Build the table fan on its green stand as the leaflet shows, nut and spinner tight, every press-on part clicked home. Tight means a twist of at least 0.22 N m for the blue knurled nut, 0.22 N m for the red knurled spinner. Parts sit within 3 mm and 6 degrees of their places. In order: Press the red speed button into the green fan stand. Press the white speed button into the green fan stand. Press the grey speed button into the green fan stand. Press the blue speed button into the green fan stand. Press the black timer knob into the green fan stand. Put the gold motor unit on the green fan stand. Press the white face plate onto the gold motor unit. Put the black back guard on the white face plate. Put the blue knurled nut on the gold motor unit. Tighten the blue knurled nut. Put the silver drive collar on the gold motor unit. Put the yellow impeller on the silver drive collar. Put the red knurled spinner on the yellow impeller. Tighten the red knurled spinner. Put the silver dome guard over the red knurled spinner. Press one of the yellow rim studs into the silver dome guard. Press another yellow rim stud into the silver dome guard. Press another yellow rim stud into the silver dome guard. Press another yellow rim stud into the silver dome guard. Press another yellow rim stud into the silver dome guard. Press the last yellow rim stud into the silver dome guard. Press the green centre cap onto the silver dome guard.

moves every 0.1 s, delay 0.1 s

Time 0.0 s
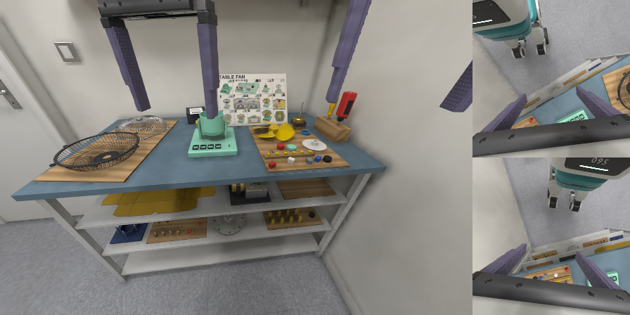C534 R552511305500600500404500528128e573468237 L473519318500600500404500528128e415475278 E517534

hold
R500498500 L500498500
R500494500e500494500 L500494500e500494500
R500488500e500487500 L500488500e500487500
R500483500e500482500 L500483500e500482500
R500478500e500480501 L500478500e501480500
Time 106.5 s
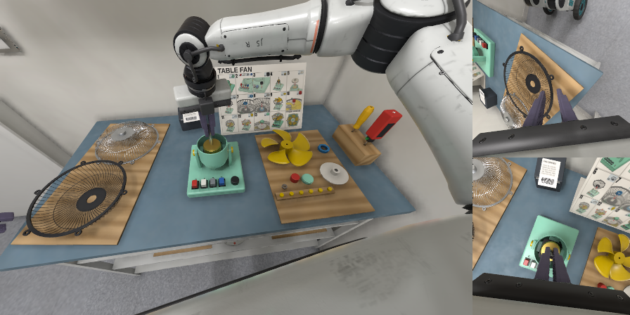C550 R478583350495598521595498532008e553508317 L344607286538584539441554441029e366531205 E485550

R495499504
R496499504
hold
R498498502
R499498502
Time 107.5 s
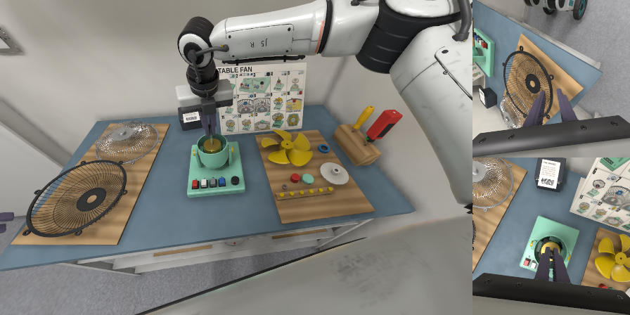C550 R478583350493597521595500531008e555508317 L344607286538584539441554441029e366531205 E485550

R501499503
R502499502
hold
R503500503
R503500502
R504500502
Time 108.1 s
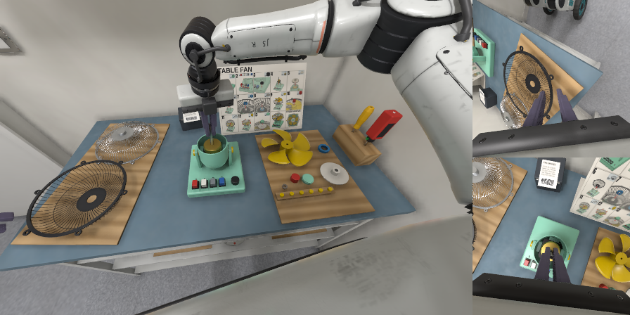C550 R479583350492597521595501531008e556508317 L344608286538584539441554441029e366531205 E485550

R504500501
R505500501
R504500500
R505500499500500499500
R505500498
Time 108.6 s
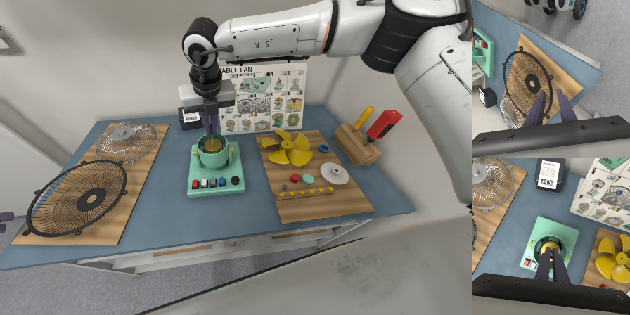C550 R479583350491597522595502531008e558508317 L344608286538584539441554441029e366531205 E485550

R505500498
R505500497
R505501496
R505501495
R504501495
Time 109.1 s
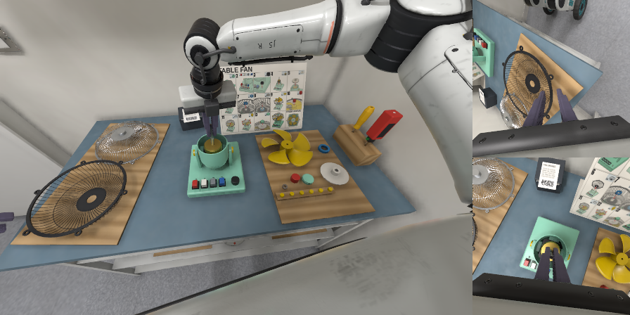C550 R479583349490597523595502531008e559508317 L344608286538584539441554440029e366531205 E485550

R504501495
R503501494
R502501493
R502501492
R501501492
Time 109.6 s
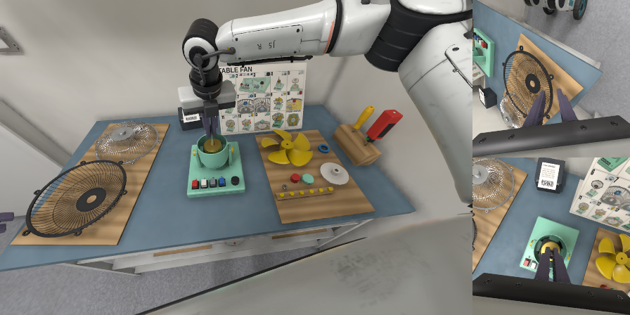C550 R479583349491597524595501531008e558508316 L344608286538584539441554440029e366531205 E485550

R500501492
R499501494
R499501495
R499501497
R499501498
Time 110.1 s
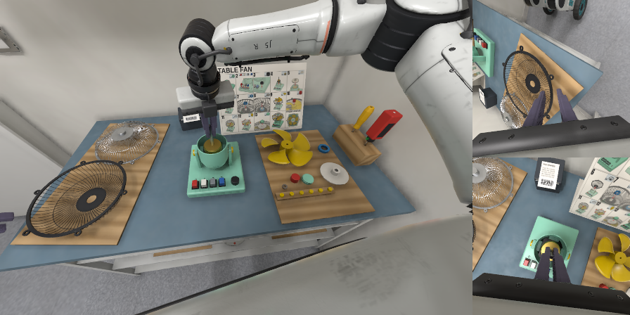C550 R479583349492597523595500531008e557508317 L344608286538584539441554440029e366531205 E485550

R499500499
R499500498
R500500497
hold
R500500498
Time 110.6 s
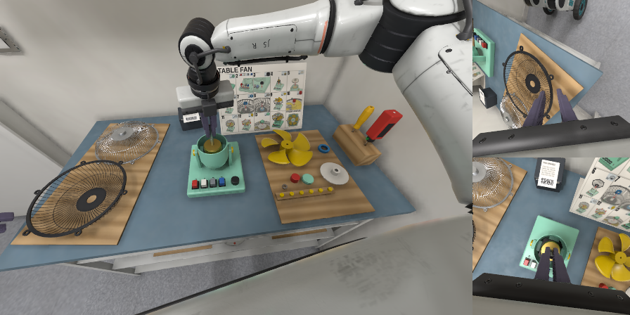C550 R479583349493597522595500531008e556508317 L344608286538584539441554440029e366531205 E485550

hold
R500500499
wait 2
R499499499
R498500498
hold
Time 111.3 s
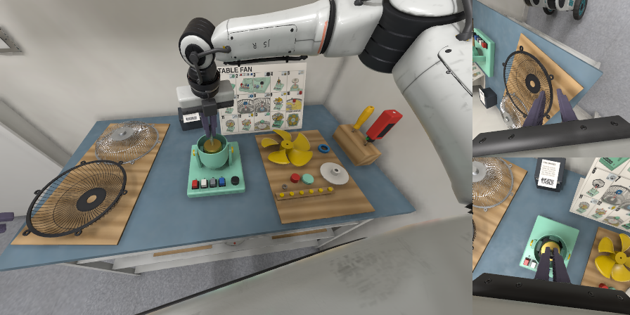C550 R479583349493597522595500531008e556508317 L344608286538584539441554440029e366531205 E485550

R497499499
hold
R496499499
R496499499
R495499500
